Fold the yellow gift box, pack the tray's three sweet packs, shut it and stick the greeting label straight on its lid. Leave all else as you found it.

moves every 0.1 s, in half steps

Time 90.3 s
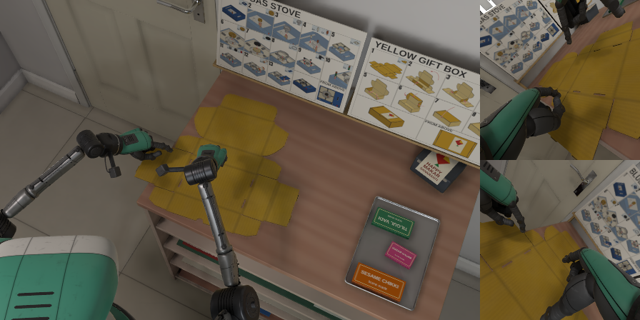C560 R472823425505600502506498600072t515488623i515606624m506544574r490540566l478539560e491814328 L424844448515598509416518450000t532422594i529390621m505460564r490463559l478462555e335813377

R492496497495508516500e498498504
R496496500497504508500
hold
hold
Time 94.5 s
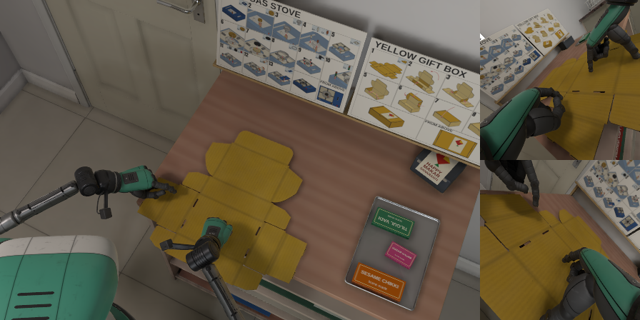C560 R474852386504600508520491598073t516487622i515606624m506544574r490540566l478539560e509824285 L430846420531595507410531469000t532422594i530396623m505460564r490463559l478462555e323813366

R497508492533500482500t499503500 L502424554506528476500
R497510492535500482500t499504500 L511442571506526476500i499496499
R498510494535500482500t500505501i500497501 L522470590504526476500
R498510494535498482500t500505501 L533494603504528476500
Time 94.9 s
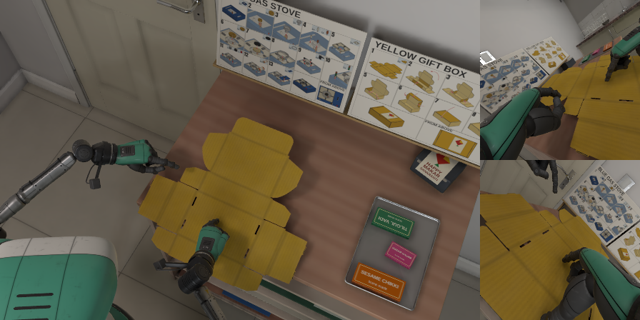C560 R474853385516593532518465592071t515488622i515606623m506544574r490540566l478539560e507825275 L433836436546589503412546486000t532422594i529390622m505460564r490463559l478462555e330812374

R498512496537498483500 L539512607506528474500
R498510496529498486500 L537524595506524476500
R498508498515500491500 L533532572505518482500
R500506502504500496500 L528538556505514486500
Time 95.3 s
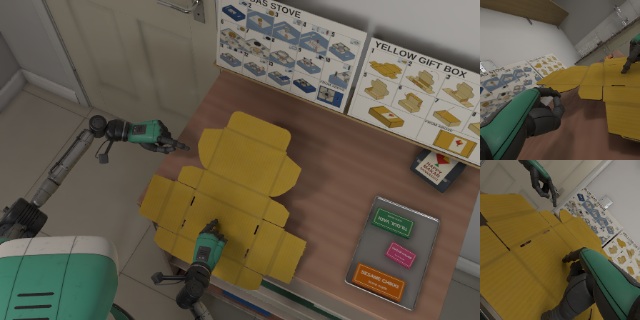C560 R474854385523585546514450585069t515490622i515606623m506544574r490540566l478539560e505826268 L441841452559581496419559501000t532422594i529390622m505460564r490463559l478462555e354814384

R502504502 L525538548505512488500
Rt500503501 L516526529502508494500
R502504502i501496501 L507510513
L498504504500500502500
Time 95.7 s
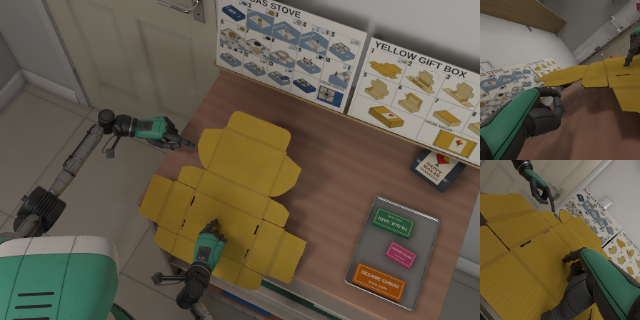C560 R474854385523585547514450585069t516490623i515606623m506544574r490540566l478539560e505826268 L444845457562578494422563506000t532422594i529390622m505460564r490463559l478462555e367808389

Ri500495501 L498502502
Ri500494502
Ri501493502
Rt500502500i501491502
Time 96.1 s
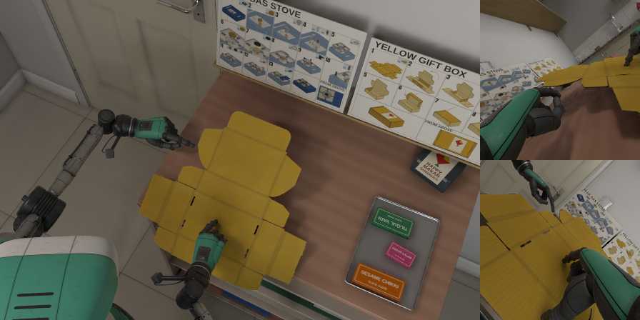C560 R474854385523585547514449585068t515490623i515604624m506544574r490540566l478539560e505826268 L444845457562578494422562506000t532422594i529390622m505460564r490463559l478462555e367808390

Ri501491502
Ri501491503
Rt500503501i501491503
Ri501490502
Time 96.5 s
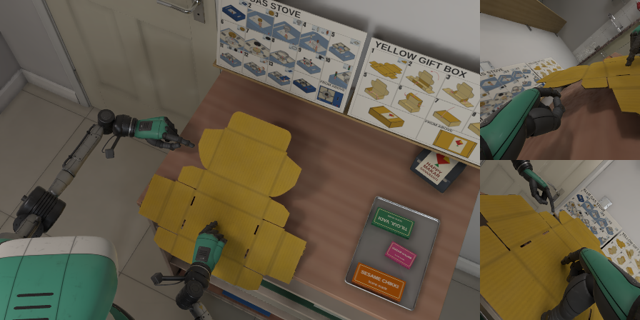C560 R474853385523585547514449585066t515490622i516599626m506544574r490540566l478539560e505826268 L444845457562578494422562506000t532422594i529390622m505460564r490463559l478462555e367808390

Ri500491502
Ri500493501
Rt500502500 L522510498500498498500
L549520491502498494500
